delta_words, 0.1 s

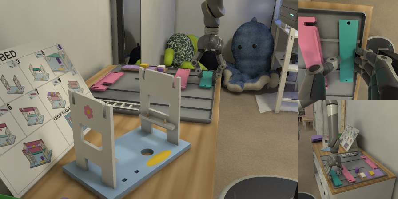R 264 389 1232, 0 100 0, 97 -1 -24, 39, tips 0 -32 176, 30 30 178, 0 30 178, -30 30 178. Base. Camera 429, 0 39 92, 100 -1 0

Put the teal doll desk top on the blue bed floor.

R down 1 tipaway 0 open 1t500500500i500500500m500500500r500500500
